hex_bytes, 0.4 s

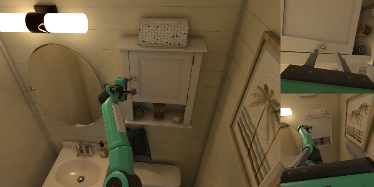R -2 476 103, 28 7 96, 96 -9 -27, 110. L -71 583 823, 40 33 86, -7 94 -33, 55. Camera 2295, -2 62 79, 100 3 0

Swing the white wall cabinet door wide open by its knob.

8008008008008008000007FC78495DB2287C8B9943
